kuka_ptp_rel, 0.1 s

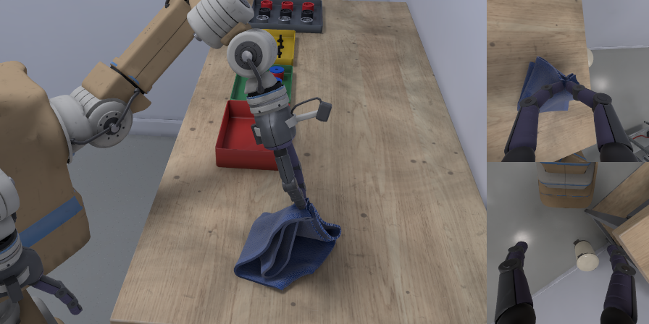R joints 128 -12 -87 90 -84 34 105, 283 22 968, 0 0 -100, 0 100 0, 126, tips 0 -74 146, 0 74 147. L joints 5 126 24 118 -69 23 -89, 385 438 1055, 47 2 -88, 61 -73 30, 0, tips 0 4 145, 0 -13 145. Torso joints 391. Camera 851 -51 1603, -63 51 -58, 63 78 0

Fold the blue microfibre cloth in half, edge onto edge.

L: PTP_REL {A1 -0.78, A2 0.18, A3 0.22, A4 0.24, A5 0.53, A6 -0.23, A7 0.11}
L: GRIP(0.4)
